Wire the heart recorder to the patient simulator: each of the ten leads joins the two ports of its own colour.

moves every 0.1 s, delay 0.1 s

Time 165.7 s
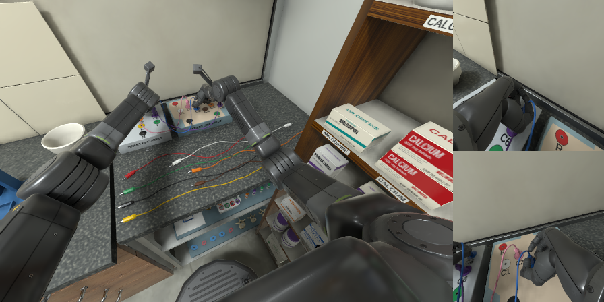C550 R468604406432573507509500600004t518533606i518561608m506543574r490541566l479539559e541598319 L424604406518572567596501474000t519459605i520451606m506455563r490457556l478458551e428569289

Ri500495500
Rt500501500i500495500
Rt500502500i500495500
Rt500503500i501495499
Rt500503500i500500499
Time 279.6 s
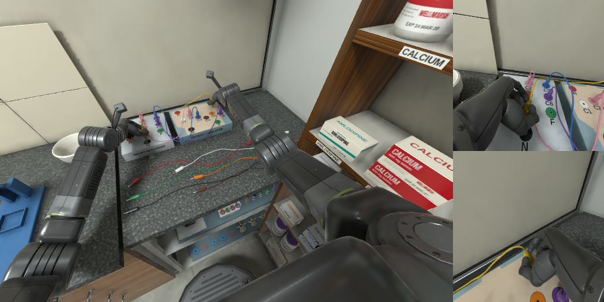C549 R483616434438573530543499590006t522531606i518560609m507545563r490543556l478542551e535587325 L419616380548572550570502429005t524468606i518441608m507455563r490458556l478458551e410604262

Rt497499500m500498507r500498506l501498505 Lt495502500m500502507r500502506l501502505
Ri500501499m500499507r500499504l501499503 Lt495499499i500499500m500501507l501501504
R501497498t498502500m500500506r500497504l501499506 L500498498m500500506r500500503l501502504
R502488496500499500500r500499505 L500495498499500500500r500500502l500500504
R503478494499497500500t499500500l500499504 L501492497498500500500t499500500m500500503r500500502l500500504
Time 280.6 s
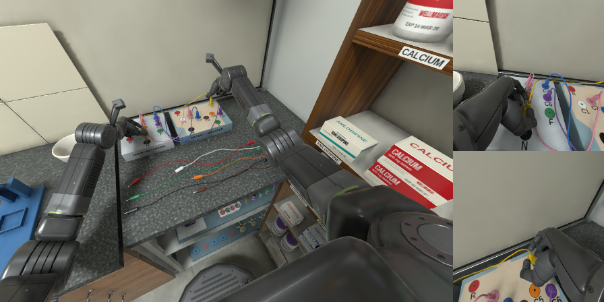C549 R480602428436576511523506597010t517529607i518564608m507543574r490540566l478539559e538583328 L419614379548573548570500429009t518470606i518435608m507457574r490460565l478461560e409603263

R486485477497481501500
R488489475501482502500
R491493475505484504500
R498499481506488504500e514518494
R505502491506493504500e513513495 Le497498500
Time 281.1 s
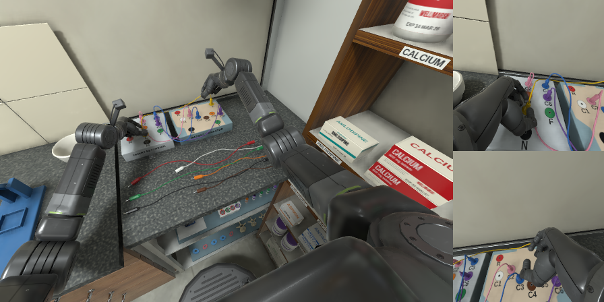C549 R474597415434574492492504600010t517529607i518564608m507543574r490540566l478539559e540584328 L420614379548573548570500429009t518470606i518435608m507457574r490460566l478461560e409603262

R507502497 L500499499
hold
hold
hold
L500498499
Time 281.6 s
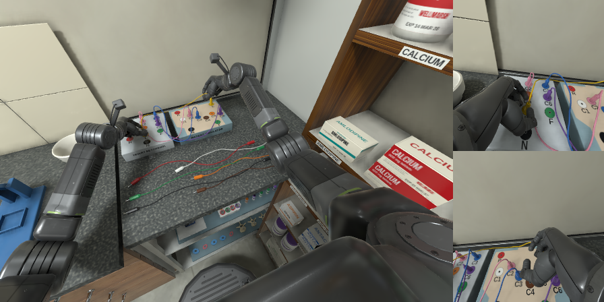C549 R476597414432573492488500599010t517529607i518564608m507543574r490540566l478539559e544588326 L419614379548573548570500429009t518470606i518435608m507457574r490460566l478461560e408602262

R500493499e496494499 L500493499e510499502
R500484499e493486498 L500484499e520495503
R500477498e491479497 L501478499e524489504
R500477498e492478497 L501477499e523485504
R500482498e492480497 L500483499e521487504
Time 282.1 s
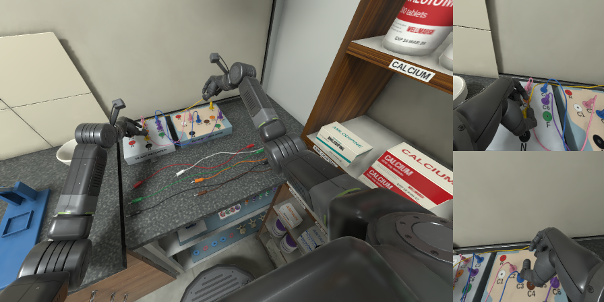C548 R476597415432573492488500599010t517529607i518564608m507543574r490540566l478539559e541589326 L419613380548573548570500429009t518470606i518435608m507457574r490460566l479461560e414606264

R500490499e493488498 L500490499e519493504
Le513499503
hold
hold
hold
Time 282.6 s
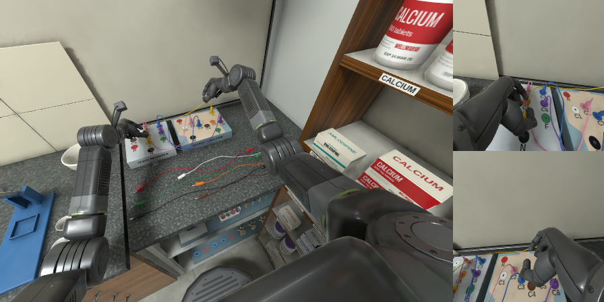C548 R475598416432573492488500599010t517529607i518564608m507543574r490540566l478539559e539588326 L419615380548573548570500429009t518470606i518435608m507457574r490460566l479461560e421608266

L499497487499502500500e490502492
L499497474498503500500e478505482
L500498459498504501500e473510470
L503499449498505501500e478515464
L506500443498504502500
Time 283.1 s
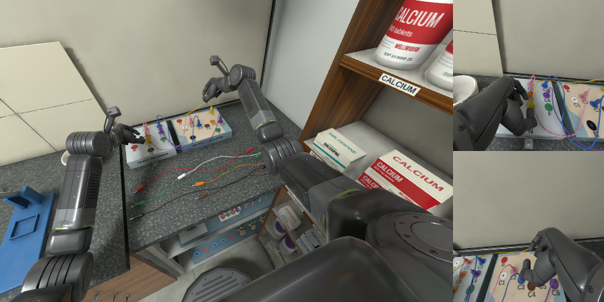C548 R475598416432573492488500599010t517529607i518564608m507543574r490540566l478539559e539588326 L419614369549575544568499426009t518470606i518436608m507457574r490460566l479461560e415610259

L508501442498502502500
L510501443499501502500
L511502444499500502500t500501500i500499500
L512504444499499503500
L512505443499498503500
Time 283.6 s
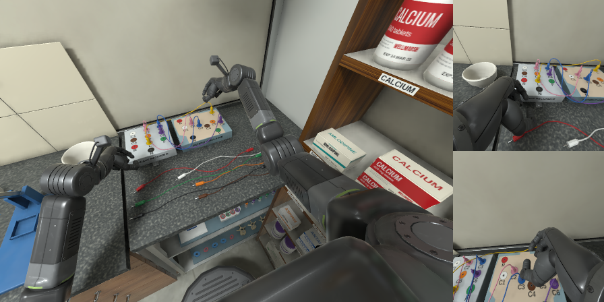C548 R475598416432573492488500599010t517529607i518564608m507543574r490540566l478539559e539588326 L424615340547578542566500425010t518471606i518435608m507457574r490460566l479461560e410620237

L512507444499498502500
L512510445498497502500
L513517448497496501500e508506448
L513523453497495501500e512504449
L510525466498496501500
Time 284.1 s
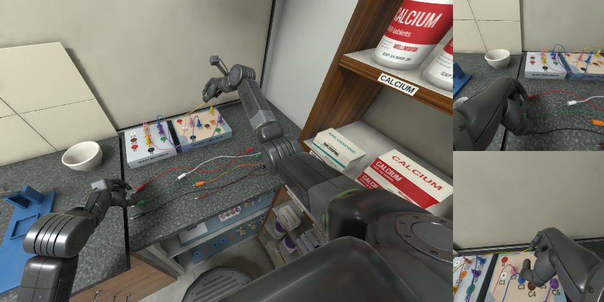C548 R475598416432573492488500599010t517529607i518564608m507543574r490540566l478539559e539588326 L430621313542581542570501429010t518471606i518435608m507457574r490460566l479461560e413625212

L506522481
L502514492499500500500
L501506497499500500500
hold
hold
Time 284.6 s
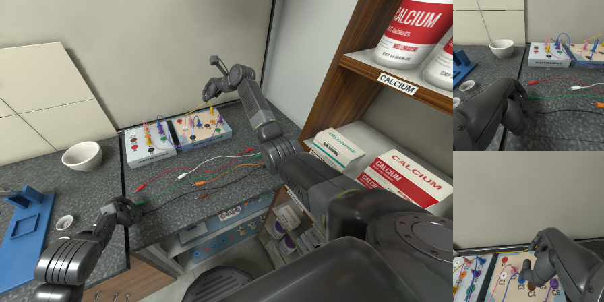C548 R475598416432573492488500599010t517529607i518564608m507543574r490540566l478539559e539588326 L432629306540582542572500431010t518471606i518435608m507457574r490460566l479461560e417626198

L499501500500502500500i500501500
L498504500500505500500
L497508500500508500500
L497512499500511500500
L496514500500513500500
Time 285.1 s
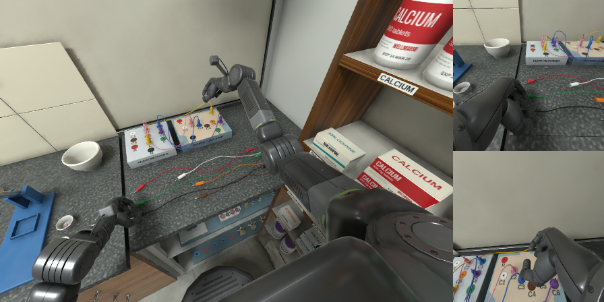C548 R475598416432573492488500599010t517529607i518564608m507543574r490540566l478539559e539588326 L431632306543582538566500425010t518471606i518435608m507457574r490460566l479461560e414624197

L495515500500513500500
L496515500501510500500
L498515499501507500500t500497500i500503500
L500513499t500495500i501505500
L500509499
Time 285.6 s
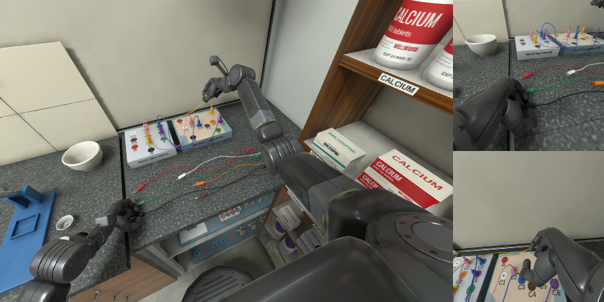C548 R475598416432573492488500599010t517529607i518564608m507543574r490540566l478539559e539588326 L429640306549582530552500414008t518470606i518437608m507457574r490460566l479461560e406619194

L501505499500500500500t500497500i501505500
Lt500498500i500504500
Lt500499500
Lt500500498i500503498m500500499l500500499
Lt500496497i501506496m500500497r500500497l500500497
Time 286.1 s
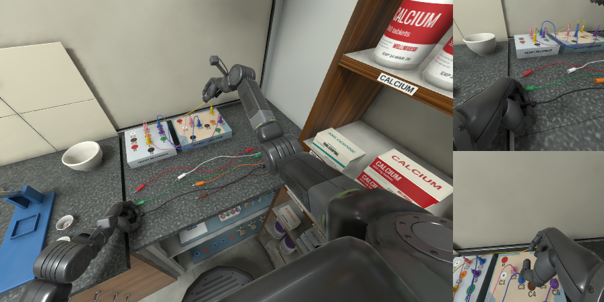C548 R475598416432573492488500599010t517529607i518564608m507543574r490540566l478539559e539588327 L429642306549582530552501414002t518466607i518442608m507457574r490460566l479461560e405619194

Lt501493496i502508495l501500497
Lm500500497r500500497
Lt500491496i501508496m500500497r500500497l501499498
Lt500491496i501509496m500500497r500500497l500500498
Lm500500497l500500498
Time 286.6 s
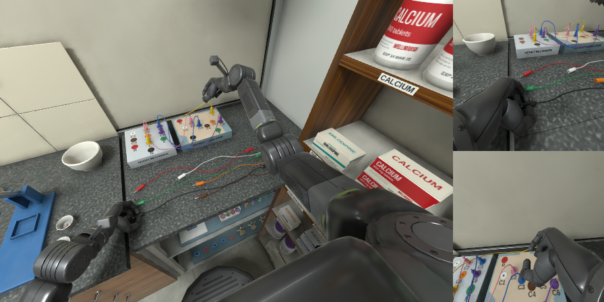C548 R475598416432573492488500599010t517529607i518564608m507543574r490540566l478539559e539588326 L429642306549582530551501414001t518466606i519443607m507457570r490460562l479460556e405619194

L501500499m500500497r500500497l500500498
L502496499500501499500
L502491499500502499500m500500497r500499497l500499498
L502485500501503499500t500493496i501508496m500500497l500499498
L502481500501504499500t500496498i501505498
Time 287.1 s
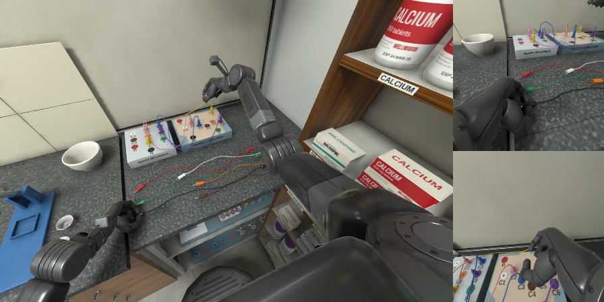C548 R475598416432573492488500599010t517529607i518564608m507543574r490540566l478539559e539588326 L430640306550581529550500413001t518466606i519443608m507457565r491460558l479460553e404618194

L504476500501505498500t500497498i501504498m500499499r499499499l500499499
L504472500501506498500m500498499r499498499
L505468500501507498500
L507465500501508498500m500499500
L511461500501510498500
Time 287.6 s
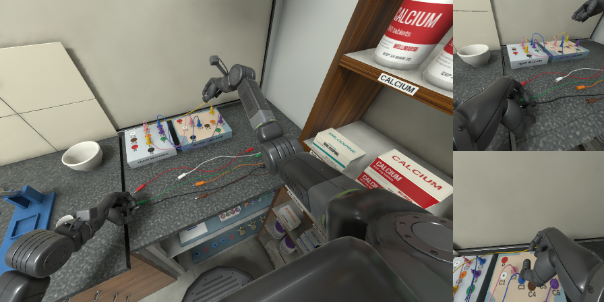C548 R475598416432573492488500599010t517529607i518564608m507543574r490540566l478539559e539588326 L432627306556579525541500409002t518466606i519443608m507455563r490458556l478458551e398614198

L513459498500511499500t500496498
L518457494500513500500t500497499
L522460487500514500500t500496498i501505497r500499500
L527473473500515500500t500495497i501506496
L529490461500515500500t501494497i501507496
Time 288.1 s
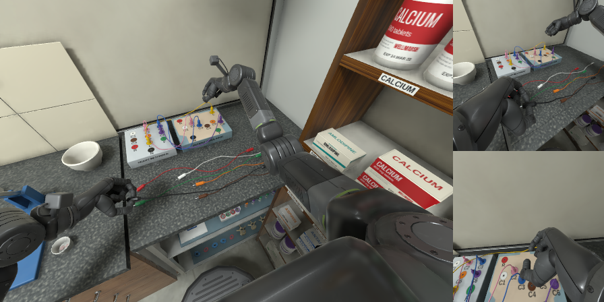C548 R475598416432573492488500599010t517529607i518564608m507543574r490540566l478539559e539588326 L440607302560579513520500402002t518466606i519443608m507455563r490457556l478458551e389608208

L525508459500511500500t501493497i501508496
L516520465t501492496i502508495m500500499r500500499
L503532479500498499500t500495497i501506497l500500499
L492539491500492499500t500497498i501504498
L487541500500489500500
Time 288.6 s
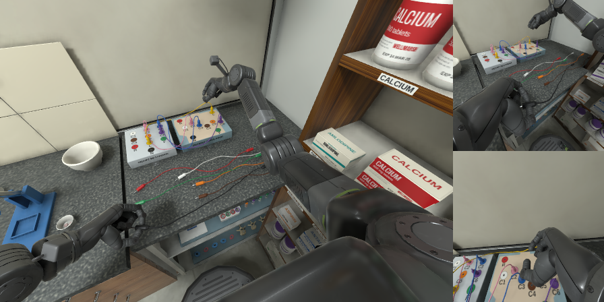C548 R475598416432573492488500599010t517529607i518564608m507543574r490540566l478539559e539588327 L448615287562578507511500401002t518466606i519443608m507455562r490457556l478458551e389605194

L487536503500489500500m500500501r500500501l500500501
L488531506500490500500
L489527507500490501500
L490524506500491501500
L492521505500492500500t500496498
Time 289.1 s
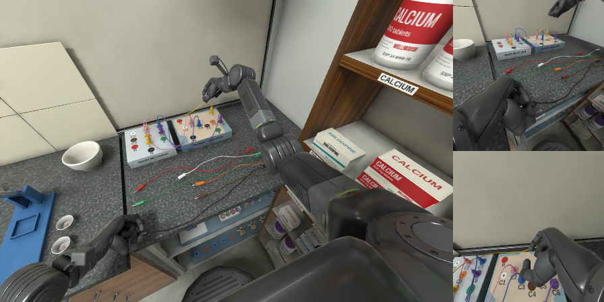C548 R475598416432573492488500599010t517529607i518564608m507543574r490540566l478539559e539588327 L441633289559579518529500404002t518466606i519443608m507455563r490457557l478458552e398609183

L494516504500494500500t500497498
L496513502500495500500
L497510501500496501500
L498508501500497501500
L500504500500498500500
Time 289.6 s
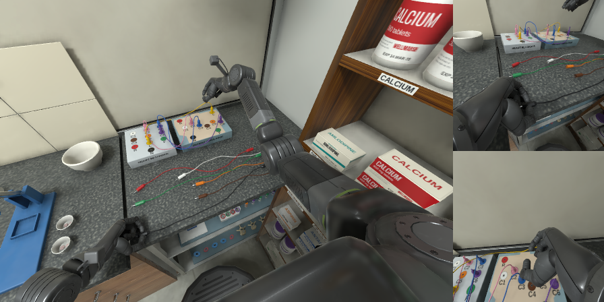C548 R475598416432573492488500599010t517529607i518564608m507543574r490540566l478539559e539588327 L438641291557579523538500407002t518466606i519443608m507455563r490457557l478458552e404613180

hold
Lt500496498
Lt500495498i500506497
L501500500t500494497i501507496r500500499
L500500503500504500500t500493496i501508495l501500499
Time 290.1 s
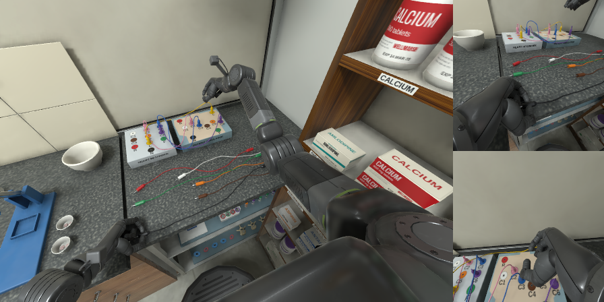C548 R475598416432573492488500599010t517529607i518564608m507543574r490540566l478539559e539588327 L438641291557579524539500408002t518466606i518443608m507455563r490457557l478458552e406613180

L498500507500507500500t500494497i501506496
L496500509t500498499i500502499l500500501
L496500508t500501500i500499500r500500501l499500501
L498500504t500502500
Lt500503500i500498500
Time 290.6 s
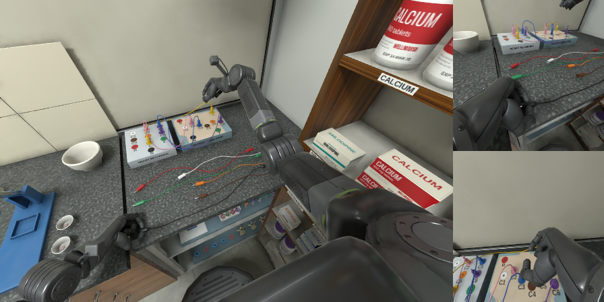C548 R475598416432573492488500599010t517529607i518564608m507543574r490540566l478539559e539588326 L436641295558579520533500406003t518467606i518442608m507455563r490458556l478458551e401612184

L501498500t500503500i500498500
L501495500501501500500t500505500i499493500m500501502r500500501l501500502
L501488500501501502500t500503500m500501505r500500503
L501482500502500506500t500501500m500502507r500501503l501502504
L501481499504499511500m500501507r500503504l500501503
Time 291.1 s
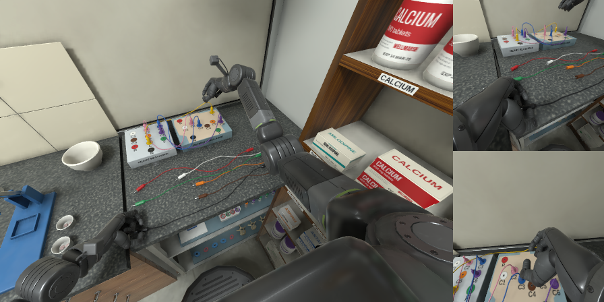C548 R475598416432573492488500599010t517529607i518564608m507543574r490540566l478539559e539588326 L436639295556580521532502405011t518472606i518436608m507456567r490458559l478459553e401612185

L501484499506498516500m499500506r500502504l501502504
L501488499506498518500r500502504
L502491500506498519500r500500502l501501503
L504494501505498520500m500500501r500500502l500500502
L506496503504498520500
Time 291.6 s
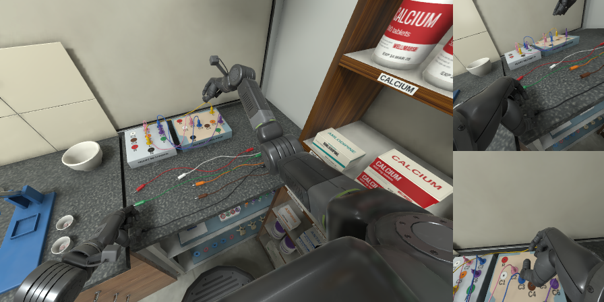C548 R475598416432573492488500599010t517529607i518564608m507543574r490540566l478539559e539588327 L436633295531590530532520407011t518471606i517435608m506456574r491460564l479461558e405616185

L508498504503498520500r500500502l500500501
L509499505502498520500
L511500506501499520500
L511500506500499519500
L507500504500500513500e498504516
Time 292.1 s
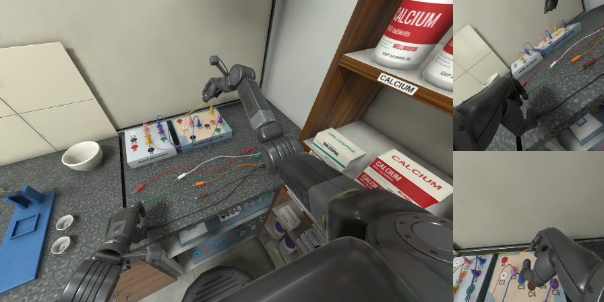C548 R475598416432573492488500599010t517529607i518564608m507543574r490540566l478539559e539588327 L439633298497594534525534409011t518471606i517435608m506457574r491460566l479461559e417624190

L503499501e472492515
Le459485516
Le460482517
Le463481519
Le465480520
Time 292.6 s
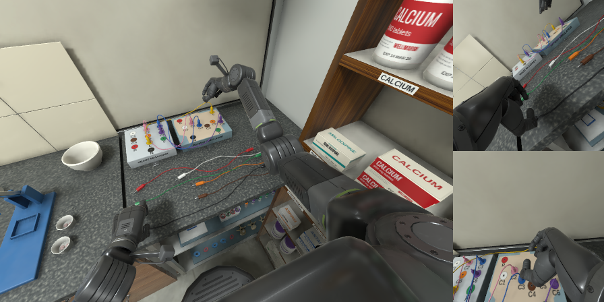C548 R475598416432573492488500599010t517529607i518564608m507543574r490540566l478539559e539588327 L440632299489593534522536409011t518471606i517435608m506457574r491460566l479461559e407621198

Le469480521
Le471479521
L503499501499500504500e485489524
L509500505499500512500e506507527
L516500509498500518500e523519531
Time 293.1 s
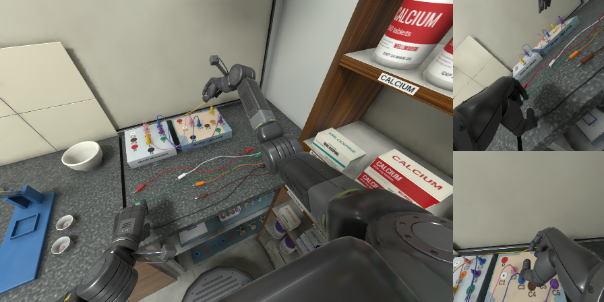C548 R475598416432573492488500599010t517529607i518564608m507543574r490540566l478539559e539588326 L440632299485593534521536409011t518471606i517435608m506457574r491460566l479461559e392611209

L520500511498501520500e529520533
L522500513497501520500
L523500514496502520500
L527498517495502519500
L534496521494503518500
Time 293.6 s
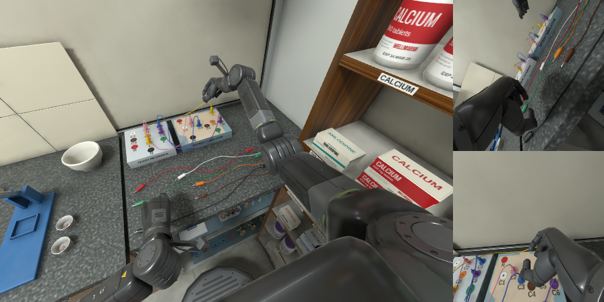C548 R475598416432573492488500599010t517529607i518564608m507543574r490540566l478539559e539588326 L449633306454584530506536407011t518471606i517435608m506457574r491460566l479461559e406621226

L541496525492502517500e547504551
L546495528489500515500e555499554
L545497528486498513500e558493550
L543501525485497511500e553486547
L534506519488498509500e538481540
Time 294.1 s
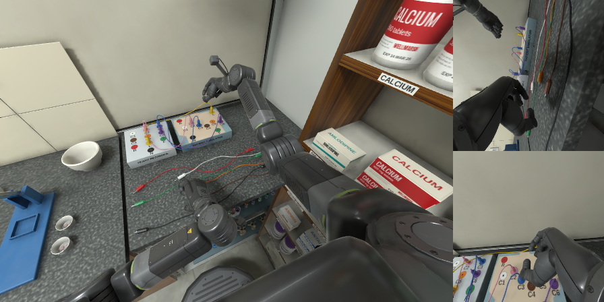C548 R475598416432573492488500599010t517529607i518564608m507543574r490540566l478539559e538588326 L469631319433572515498518402011t518471606i517435608m506457574r491460566l479461559e431622251

L521509511492498507500e521483529
L509509504496499504500e508489516
hold
L500501499
hold
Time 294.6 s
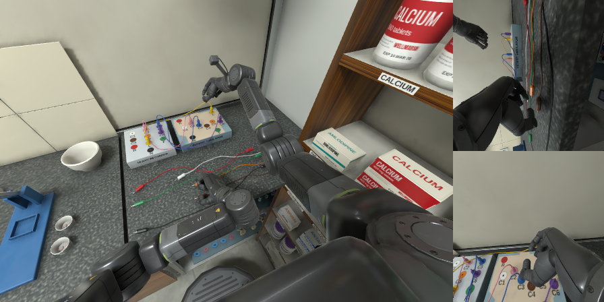C548 R475598416432573492488500599010t517529607i518564608m507543574r490540566l478539559e538588326 L477634323426567506499507400011t518471606i517435608m506457574r491460566l479461559e442615263

hold
L499502499500499500500
L499506499500497500500
L499510498500497500500
L500512498500497500500t500497500i501503500
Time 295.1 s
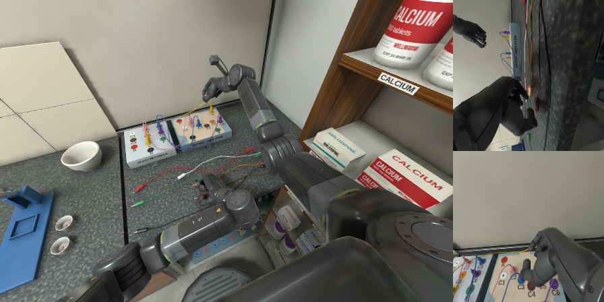C548 R475598416432573492488500599010t517529607i518564608m507543574r490540566l478539559e538588326 L477636323426567504501507400011t518471606i517435608m506457574r491460566l479461559e443615263

L499510498t500495500i501506500
L499507499
L499504499i500506499
hold
Lt500501499
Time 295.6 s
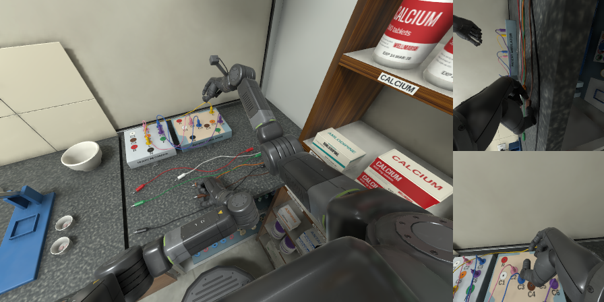C548 R475598416432573492488500599010t517529607i518564608m507543574r490540566l478539559e538588326 L477640323426567502503507400003t517467606i518440608m506457574r491460566l479461559e444616262

Lt501498498i501504497m500500498r500499498l500500498
Lt502494497i502507496m500500497r500500497
Lt502496498i501504497m500500497l501500497
Lt501498499i500503499m500500497r500500497l501499497
Lt501497498i500504498m500500497r500500497
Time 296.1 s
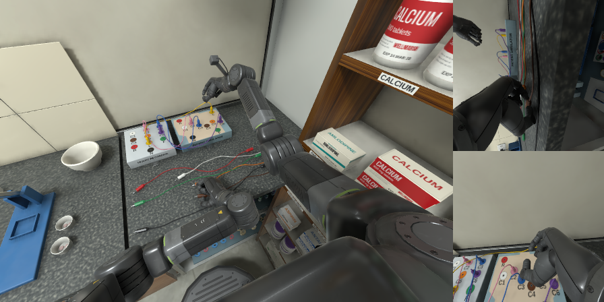C548 R475598416432573492488500599010t517529607i518564608m507543574r490540566l478539559e538588326 L477641323426567502503507400002t517466605i519442607m506457571r491460563l479461557e444617262

Lt501496498i501505498m500500497l500500498
Li501506497m500500497r499500497l500500498
Lt501495497i501507497m500500497l500500498
Lm500500497r500499497l500499498
Lt502492496i502510496m500500497r500499498l500499498
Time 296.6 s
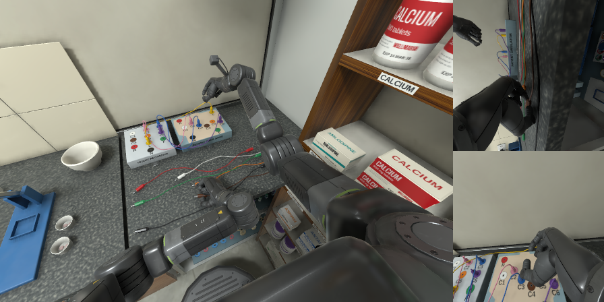C548 R475598416432573492488500599010t517529607i518564608m507543574r490540566l478539559e538588326 L477641323426567502503507400002t517466606i518442607m506457566r490460559l479460553e444617262

R499499498501500500500 L499499499r500499498
R500499495504501498500 L497497498499503499500
R499500490507502497500e508516492 L494495496497506498500m500499499r500499499l500499499
R498503484512504497500e512528485 L490494494495509497500t501493496i501508496e477496501
R497506478516505498500e514536477 L488494492492512497500t500496498i500505498m500499499r500499499e471495501
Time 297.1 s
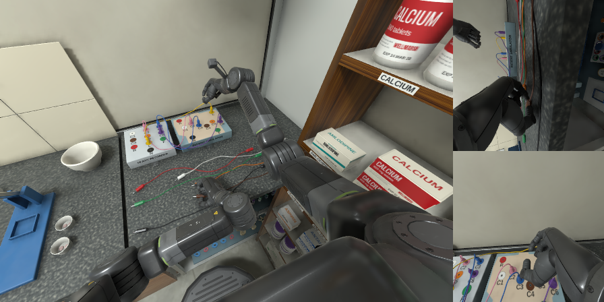C548 R475598414434575498490494599010t517529607i518564608m507543574r490540566l478539559e540591324 L476640322427568504498504400002t518466606i519443608m506456563r490459557l478459551e442617261

R498509474518507499500e516540472 L487494492491514496500t500497498i500504498r499498499
R499510473518507499500 L487494492491515496500
R504513471518508499500 L486494492492515496500
R508516468518508499500 L486493492491515496500m500500501r500500501
R517519464517509498500e518537452 L485493492491515496500
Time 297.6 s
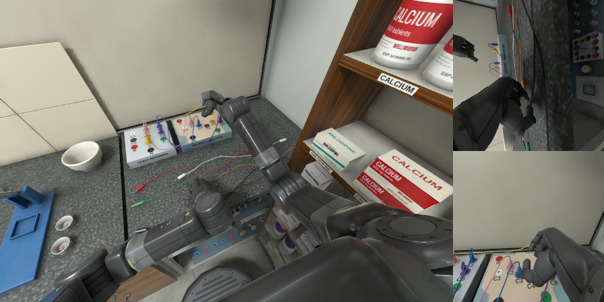C548 R476603404438573527501466594010t517529607i518564608m507543574r490540566l478539559e547611310 L470638319433573511475491404002t518466606i518443608m506455563r490457556l478458551e427615259

R524521461516508497500e524532450 L485493491492515496500
R531521461514508495500e525527449 L485494490492515495500
R535520463511508493500e521522449 L484493490492515495500
R539518466508508489500e520517453 L482492490493516496500
R540516468505508487500 L480490489494516496500
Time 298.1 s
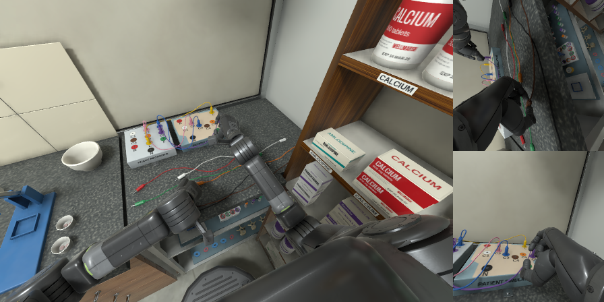C548 R491614384451566556511441580010t517529607i518564608m507543574r490540566l478539559e557627284 L462635315444581517446480418002t518466606i518443608m506455564r490457557l478458551e411612254

R540513471503508484500 L476489486496516496500
R538511473502508483500 L472487483499516497500
R534509476501508482500e509503471 L471487480506511498500t500496497
R529508478499508481500e505502475 L473488480513504499500t500496498
R525506479498507481500e505500482 L478492483516499500500
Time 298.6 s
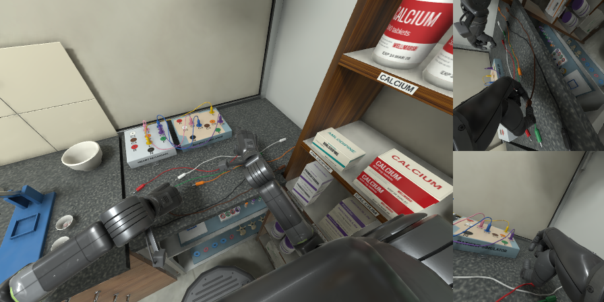C548 R511620371479573564503435576010t517529607i518564608m507543574r490540566l478539559e566631265 L450629308453583531427484434002t518466606i518442608m506455564r490457557l478458551e392605242

R522505480497507481500e507499488 L483495487516495501500
R520505482496506482500e507499492 L487498489516493502500t500495497i501506497m500500499r500500499
R518504484496505482500 L488499490516492502500t500497498i500504498
R516504484495504482500 L488501490515490502500t500496497i501505498
R513504484494503481500 L487503490513489501500t500497498i501504498
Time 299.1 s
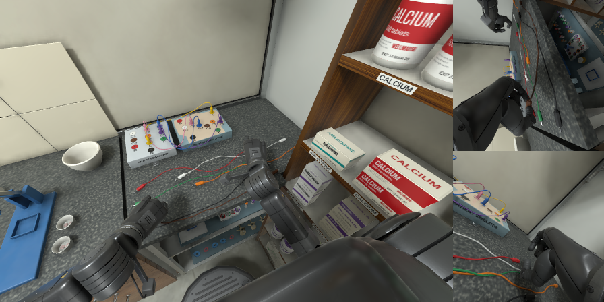C548 R523623361511579561491440579010t517529607i518564608m507543574r490540566l478539559e569631258 L441627302448570548434503425002t517466606i518442608m506455563r490457556l478458551e385604222

R511504485493502482500 L487504491512487501500t500496498i501505498
R509504486493501482500 L485504491510486502500
R507504487492500483500 L485504491507484501500
R505504488491500483500 L485504492504483500500i501504498m500500501
R504505488491499484500 L486505493501482500500
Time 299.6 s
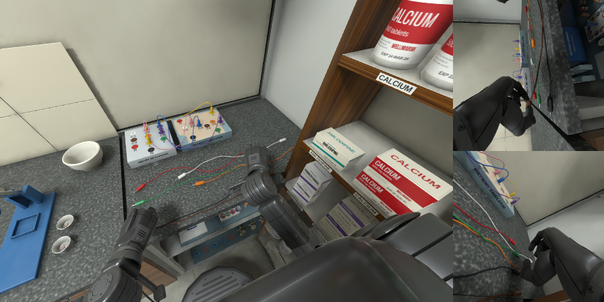C548 R529625353537578551476455586010t517529607i518564608m507543574r490540566l478539559e571630259 L434628297435562545455516412002t517466606i519443608m506455563r490457556l478458551e389609210

R503506489490498484500 L486505494498482499500e514513505
R503507489490497484500 L486504495497482499500
R501508490490497485500 L486502496496482498500i500504498
R500510490490496485500 L487502496495483498500
R500511491491496486500e502499507 L487502495494485498500
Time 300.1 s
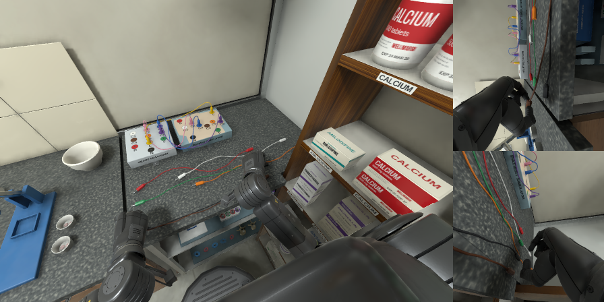C548 R531629346556572540462479590010t517529607i518564608m507543574r490540566l478539559e570630261 L426631293426565520485513402002t517466606i519443608m506455564r490457556l478458551e397616211

R501515493493497489500 L487502495495489498500
R501516495497498493500 L487501495497493499500
R501511497 L492501497499496500500
R500504499500500499500
L500499501
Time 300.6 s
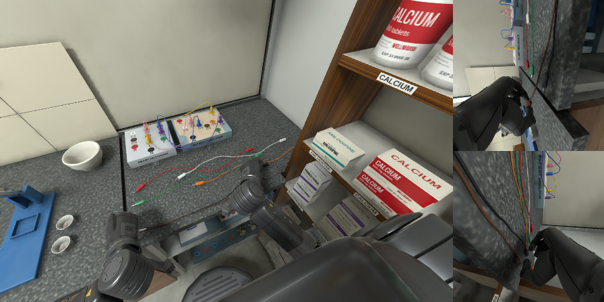C548 R532635343565567537457492590010t517529607i518564608m507543574r490540566l478539559e572630262 L421632290426567505500508400002t517466606i518442608m506455564r490457556l478458551e399617213

hold
hold
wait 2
R499500503 L499500502
hold
hold
